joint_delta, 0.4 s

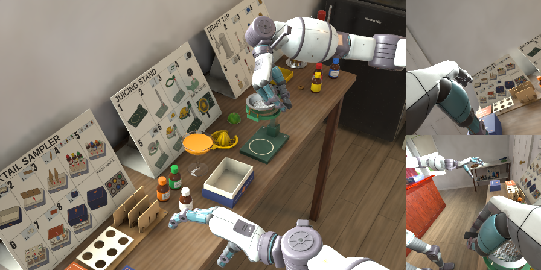R joints 65 42 -45 81 115 -97 -21, 617 -196 225, -65 20 -73, 31 95 -1, 4, tips 22 40 153, 25 72 155, 9 56 78. L joints 31 82 -35 121 -2 -30 85, 675 414 248, 64 -6 -77, -76 7 -64, 119, tips 21 14 152, 30 -130 154, 6 -130 154. Torso joints 553. Base. Camera 423 1129 1163, 26 -74 -63, -95 -33 0

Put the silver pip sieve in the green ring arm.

R488526505545463548516496t503520494i503480492m500500500 L500499500499501501499500t500500500m500500500 B500500500
